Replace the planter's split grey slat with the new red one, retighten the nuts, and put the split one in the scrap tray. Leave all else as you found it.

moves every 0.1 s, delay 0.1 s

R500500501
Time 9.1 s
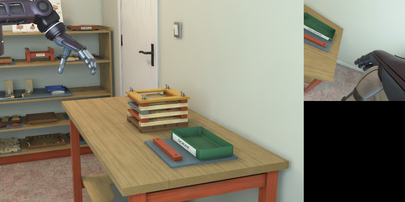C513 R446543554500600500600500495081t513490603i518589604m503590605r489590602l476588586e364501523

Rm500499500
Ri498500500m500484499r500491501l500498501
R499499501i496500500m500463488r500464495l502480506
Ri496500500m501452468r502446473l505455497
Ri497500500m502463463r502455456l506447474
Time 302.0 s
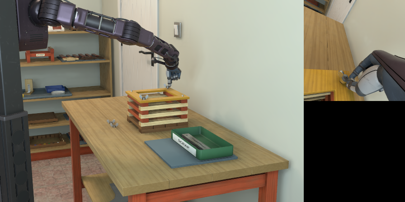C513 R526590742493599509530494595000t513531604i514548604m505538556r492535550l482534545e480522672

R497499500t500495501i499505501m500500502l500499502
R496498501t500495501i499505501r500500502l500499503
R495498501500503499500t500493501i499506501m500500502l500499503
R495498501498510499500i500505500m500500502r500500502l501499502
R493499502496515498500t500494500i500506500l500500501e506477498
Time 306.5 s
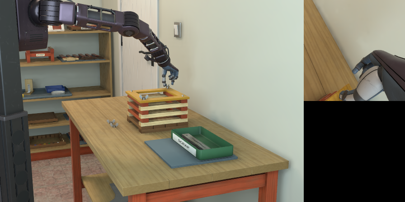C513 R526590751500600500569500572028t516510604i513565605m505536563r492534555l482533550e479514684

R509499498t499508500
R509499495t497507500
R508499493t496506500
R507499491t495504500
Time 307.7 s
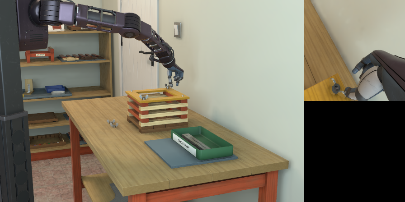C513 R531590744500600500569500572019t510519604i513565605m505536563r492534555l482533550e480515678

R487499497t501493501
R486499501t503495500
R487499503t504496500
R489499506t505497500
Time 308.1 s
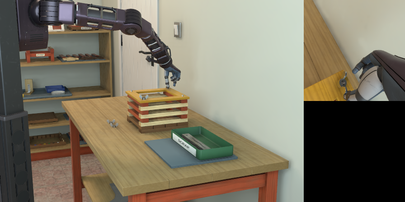C513 R527590743500600500569500572025t508513604i513565605m505536563r492534555l482533550e481511676

R491499508t506498500e499506500
R492499509e499507503
R494499509t506501501
R497499510t505502501
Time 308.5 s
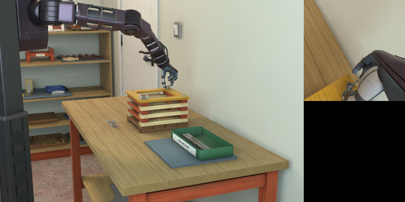C513 R524590745500600500569500572028t511510604i513565605m505536563r492534555l482533550e481512677

R499499511t505504501
R502499510
R504499509t503506500
R507499507
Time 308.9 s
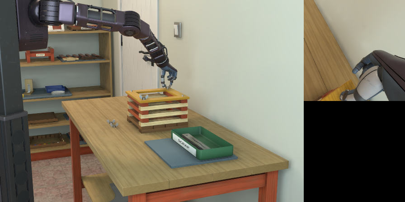C513 R524590749500600500569500573028t514510605i513565605m505536563r492534555l482533550e480513680

R508499505t501507499
R509499503t500507499
R510499501t499507499
R510500498t498506499
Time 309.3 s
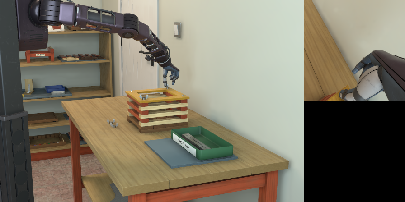C513 R527590751500600500569500572026t516512605i513565605m505536563r492534555l482533550e478516684

R509500495t497506499
R507500492t496505499
R505499491
R503499492t495501500
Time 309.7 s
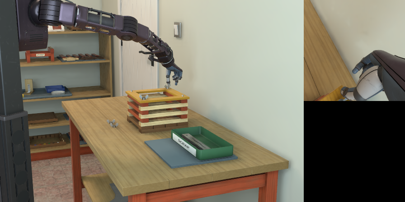C513 R530590750500600500569500572021t516517604i513565605m505536563r492534555l482533550e477518685

R501499494t494500500
R499499495t494498500
Rt494497500
Rt495496500
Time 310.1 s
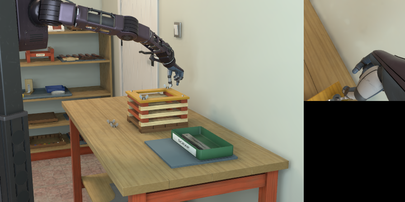C513 R531590748500600500569500572019t514519604i513565605m505536563r492534555l482533550e478518683

Rt496495500
Rt497494500
Rt497494501
Rt498494501
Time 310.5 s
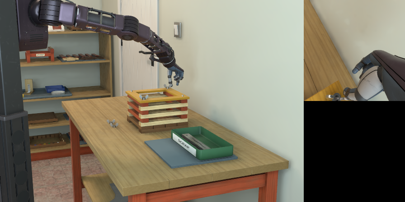C513 R531590748500600500569500572020t511518604i513565605m505536563r492534555l482533550e478518683

Rt498494501
hold
Rt499495500
hold
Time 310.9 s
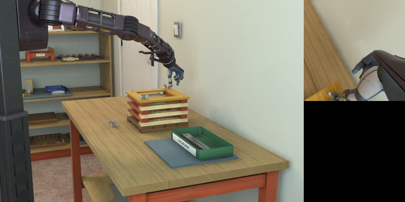C513 R531590748500600500569500572023t511514605i513565605m505536563r492534555l482533550e478518683

Rt500495500
R498499498
R499499496t501496500
R499499494
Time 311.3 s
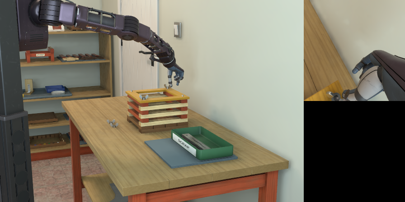C513 R532590748500600500569500572024t511514605i513565605m505536563r492534555l482533550e478518683

R498500492
R496500491t499496499
R494500490
R492500490
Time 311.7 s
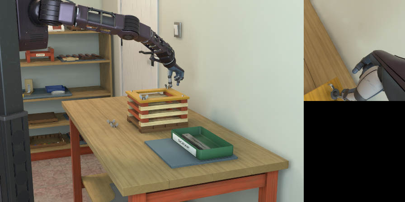C513 R532590746500600500569500572024t514514605i513565605m505536563r492534555l482533550e479517680

R490500492t498495500
R488499495e504491493
R487499498e503491496
R487499500t502498500
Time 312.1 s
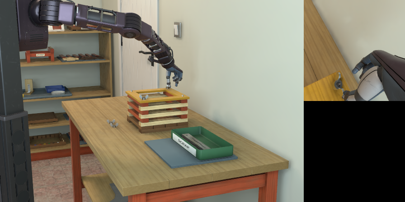C513 R529590743500600500569500572026t510512604i513565605m505536563r492534555l482533550e481514676

R488499502
R489499504t503499501
R490499506t504500501
R491499508
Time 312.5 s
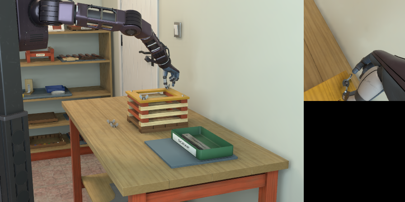C513 R525590743500600500569500572026t510512604i513565605m505536563r492534555l482533550e481512676

R493499510t504501501
R496499511
R499499511t505502500
R502499510t505504500
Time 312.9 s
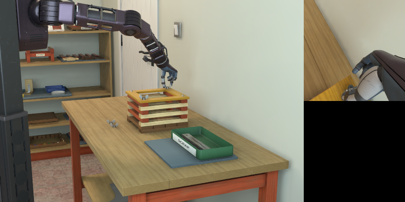C513 R523590747500600500569500572027t511511605i513565605m505536563r492534555l482533550e481513678

R503499509
R505499508t504506500
R508500506t503507499
R509500504
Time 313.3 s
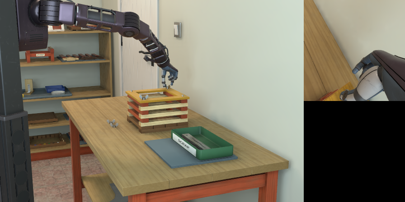C513 R525590750500600500569500572028t514510605i513565605m505536563r492534555l482533550e479515682

R510499502t500507499
R509499499t498506499
R509499496t497506499
R508500493t496505499
